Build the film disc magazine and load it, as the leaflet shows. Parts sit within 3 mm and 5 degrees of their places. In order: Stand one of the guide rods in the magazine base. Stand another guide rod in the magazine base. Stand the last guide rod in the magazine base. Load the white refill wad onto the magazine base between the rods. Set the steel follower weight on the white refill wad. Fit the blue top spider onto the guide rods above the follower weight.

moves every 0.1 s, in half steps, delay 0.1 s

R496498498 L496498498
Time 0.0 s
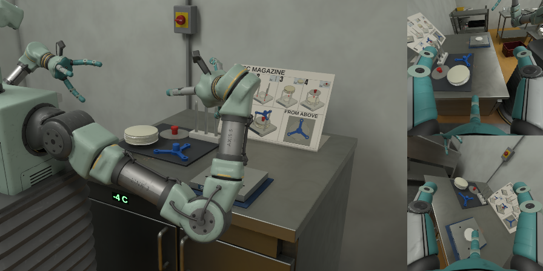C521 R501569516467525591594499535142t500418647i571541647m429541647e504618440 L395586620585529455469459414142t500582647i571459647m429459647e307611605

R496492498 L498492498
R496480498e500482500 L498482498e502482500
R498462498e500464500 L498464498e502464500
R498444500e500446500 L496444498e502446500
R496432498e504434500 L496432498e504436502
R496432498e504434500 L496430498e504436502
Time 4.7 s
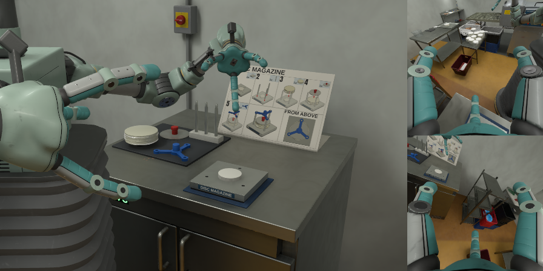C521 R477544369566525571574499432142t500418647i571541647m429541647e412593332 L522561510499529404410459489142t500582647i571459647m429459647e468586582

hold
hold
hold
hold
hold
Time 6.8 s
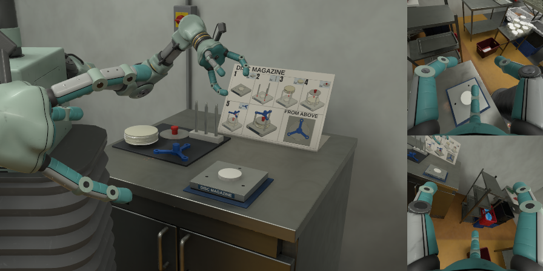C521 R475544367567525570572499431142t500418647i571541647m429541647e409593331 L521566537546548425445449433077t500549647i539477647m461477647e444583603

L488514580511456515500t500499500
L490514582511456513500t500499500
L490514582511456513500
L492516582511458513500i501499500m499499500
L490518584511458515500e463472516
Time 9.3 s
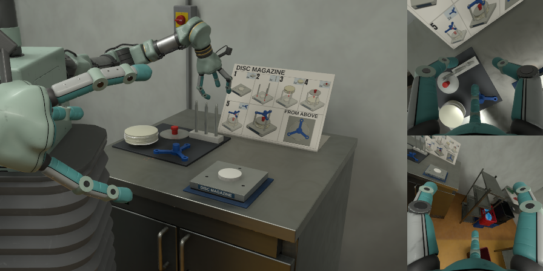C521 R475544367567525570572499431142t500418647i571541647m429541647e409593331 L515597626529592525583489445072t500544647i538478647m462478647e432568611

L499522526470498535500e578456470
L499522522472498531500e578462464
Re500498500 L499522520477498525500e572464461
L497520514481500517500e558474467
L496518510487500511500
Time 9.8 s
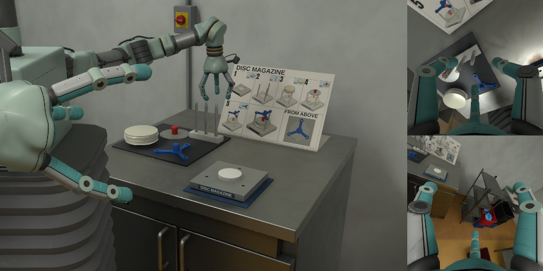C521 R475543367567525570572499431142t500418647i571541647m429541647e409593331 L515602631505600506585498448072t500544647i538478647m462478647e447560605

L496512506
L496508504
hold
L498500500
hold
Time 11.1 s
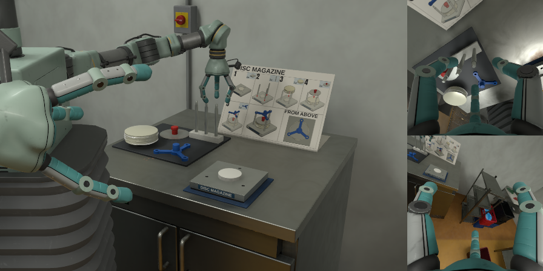C521 R475544367567525570572499431142t500418647i571541647m429541647e409593331 L514605632500600500585500448072t500544647i538478647m462478647e452558602

hold
hold
hold
L498508500t500496500i496502500m504502500
Re502498500 L498520502t500488500i489506500m511506500e506502496
L498544502t500488500e506512498
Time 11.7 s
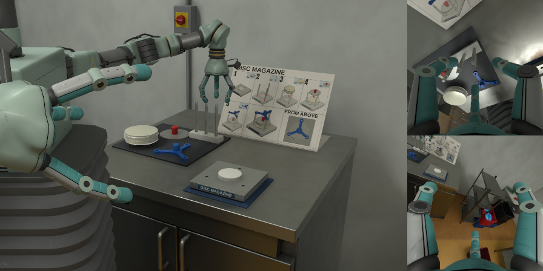C521 R475544367567525570572499431142t500418647i571541647m429541647e409593331 L514605632500600500585500448071t500544647i538478647m463478647e451559602

L498564504t500488500i489507500m511507500
L496580504t500488500i489507500m511507500
L498582502500500500500t500488500i489507500m511507500
L496566500t500488500i489507500m511507500
L498546500t500488500i488507500m512507500
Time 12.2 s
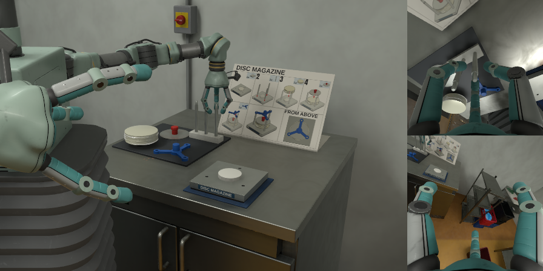C521 R475544367567525570572499431142t500418647i571541647m429541647e409593331 L514618633500600500585500448034t500524647i522488647m478488647e451564602

L498524498t500496499i496502498m504502498
L498510500t500489495i485508492m515508492
Lt500497500i497501499m503501499
Lt500490496i487508494m513508494
Lt500482490i477514484m523513484
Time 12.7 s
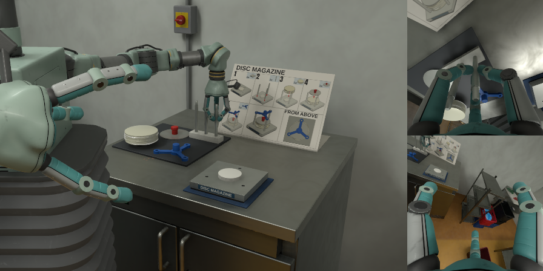C521 R475544367567525570572499431142t500418647i571541647m429541647e409593331 L514625633500600500585500448009t500513645i511494645m490494645e451567602

Lt500476484i469518474m530518474
L498500498t500478486i472516477m528516478
Lt500480487i473515479m526514480
Lt500481488i474515480m525514481
L496492500i475515481
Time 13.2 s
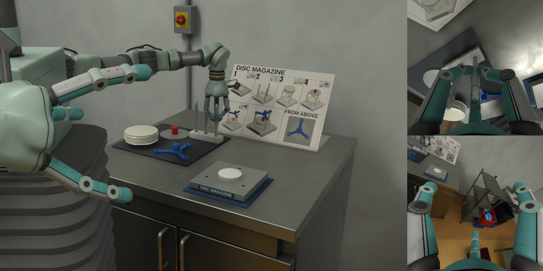C521 R475544367567525570572499431142t500418647i571541647m429541647e409593331 L514625633500600500585500448006t500512645i510494645m491495645e451567602

L496482500t500481489
L498464500
L498440496
L501428474
L505426438i475514481m525513482
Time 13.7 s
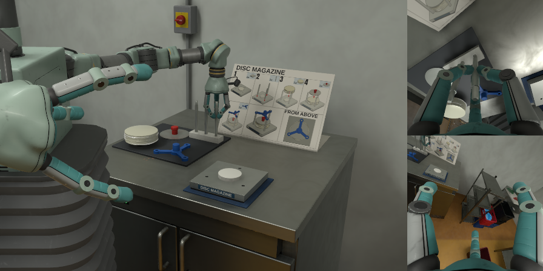C521 R475544367567525570572499431142t500418647i571541647m429541647e409593331 L514621633500600500585500448007t500512645i510495645m491495645e451565602

L511438404
L514454381
L518468369
L519476363t500482489m524513482
L519482363
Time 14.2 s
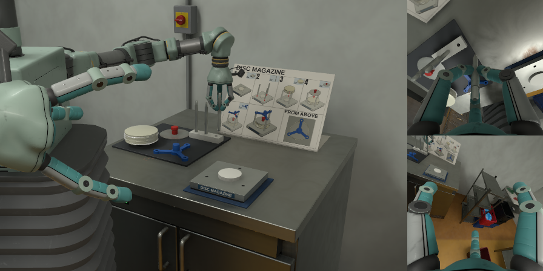C521 R475544367567525570572499431142t500418647i571541647m429541647e409593331 L517609615500600501585500448007t500512645i510494645m491495645e448561604

L519486361
L519490363
L519492363498500500500
L519494363e552516462
L519498363e560520455
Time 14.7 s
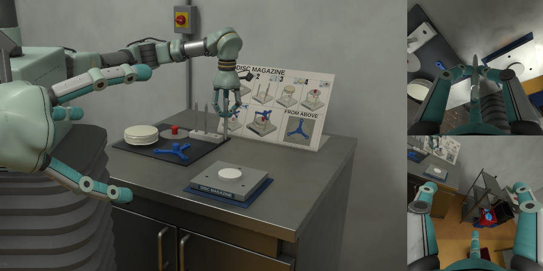C521 R475544367567525570572499431142t500418647i571541647m429541647e409593331 L521607587500600501585500448007t500512645i510495645m491495645e454562601

L519500363e558514453
L519502363e563504447
L519504365
L519508365
L518512367
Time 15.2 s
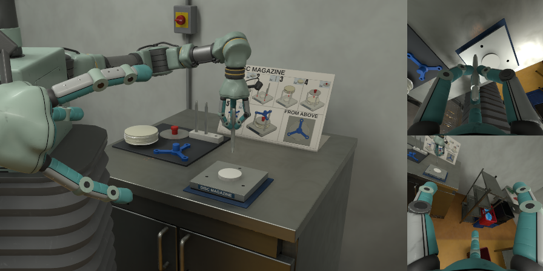C521 R475544367567525570572499431142t500418647i571541647m429541647e409593331 L526608558500600500585500448007t500512645i510495645m491495645e465564591

L516518369
L516522381e556512429
L513528399
L508530426
L504528458
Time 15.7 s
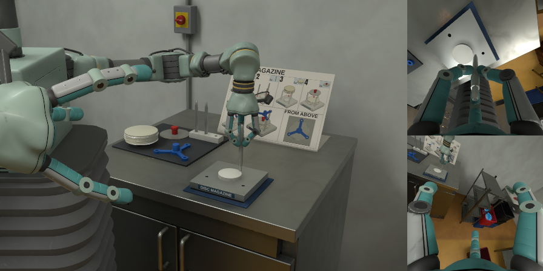C521 R475544367567525570572499431142t500418647i571541647m429541647e409593331 L530612532500600500585500448007t500512645i510495645m491495645e477567577

L499522482
L498512496
L498506502
hold
hold
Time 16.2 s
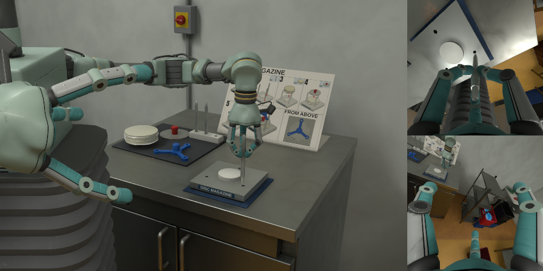C521 R475544367567525570572499431142t500418647i571541647m429541647e409593331 L531617526500600500585500448007t500512645i510495645m491495645e479570573

hold
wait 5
L498496504
hold
hold
L498500504
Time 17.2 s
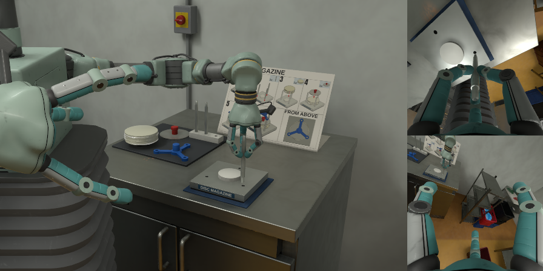C521 R475544367567525570572499431142t500418647i571541647m429541647e409593331 L531617526500600500585500448007t500512645i510495645m491495645e479570574

L498504506
L498508506
L500510506
L500512506
L500512504
L498512502
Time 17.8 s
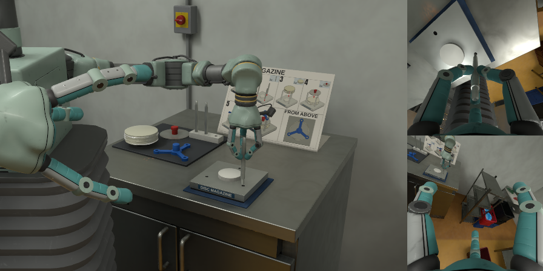C521 R475544367567525570572499431142t500418647i571541647m429541647e409593331 L531619527500600500585500448007t500512645i510495645m491495645e479571574

L498510502
L498512502
L496514502
L498514502
L498512502m525512482
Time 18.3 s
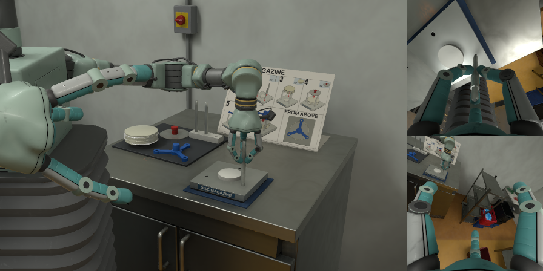C521 R475544367567525570572499431142t500418647i571541647m429541647e409593331 L531622527500600500585500448007t500512645i510494645m491495645e479573574

L498510502
L498506502
hold
hold
hold
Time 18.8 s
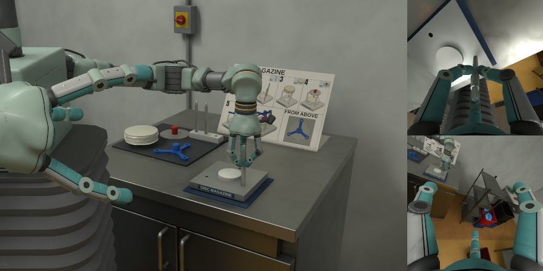C521 R475544367567525570572499431142t500418647i571541647m429541647e409593331 L531625527500600500585500448007t500512645i510494645m491495645e479574574

L496500502t500490495i485509491m515507492
L496502502t500499499i498501499m502501499
Lt500501500i501499500m499499500
Lt500502500i502499500m498499500
L498498502t500503500i503498500m497498500
L498492502t500508500i507496500m493496500
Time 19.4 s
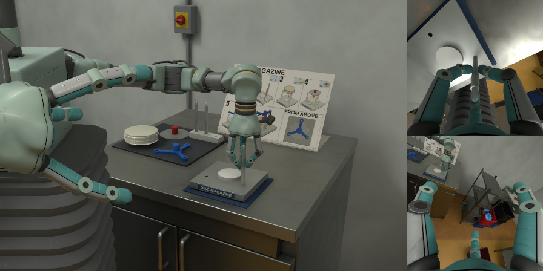C521 R475544367567525570572499431142t500418647i571541647m429541647e409593331 L531625527500600500585500448012t500514646i512493646m489493646e478574574

L498474502t500517500i515491500m485491500
L498450502t500523501i520488501m479488501
L498422502500500496500t500522501i521488501m479488501
L496402506500500490500
L491402520501500478500
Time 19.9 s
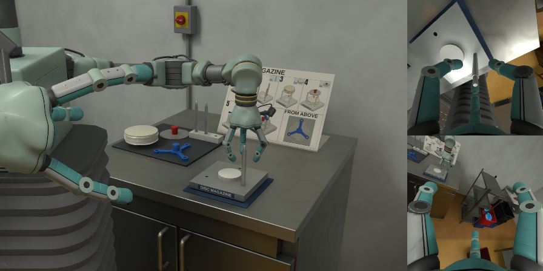C521 R475544367567525570572499431142t500418647i571541647m429541647e409593331 L531617527501600500585499448061t500540647i533481647m467481647e479570574

L484416539502500466500
L479436559504500458500t500501500e447494570
L475454571506500454500
L474466579508500452500
L474474583510498454500
